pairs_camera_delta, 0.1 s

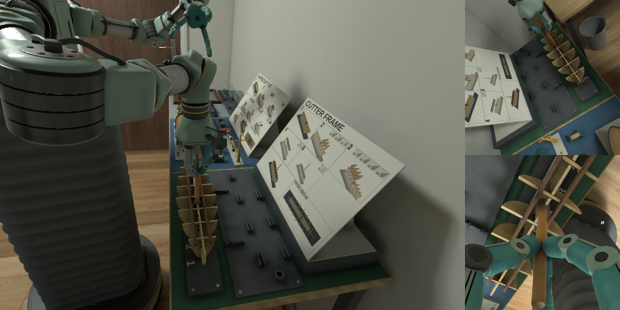R -90 38 634, -6 85 52, -98 6 -21, 5, tips 0 -11 146, 8 4 146, -10 6 146. L -118 -399 842, 5 88 -48, -100 1 -9, 142, tips 0 82 147, 71 -41 147, -71 -41 147. Base. Camera 1367, 7 -86 -51

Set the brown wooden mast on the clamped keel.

R: position x=-1 y=+8 z=+4 rotation rx=+0.6 ry=+0.2 rz=-0.3 grip=-5 thumb thumb_x=+0 thumb_y=+14 thumb_z=-7 index index_x=-16 index_y=-9 index_z=-11 middle middle_x=+16 middle_y=-12 middle_z=-12 | L: position x=+0 y=+0 z=+0 | base forward=+0 left=+0 turn_left=+0.0
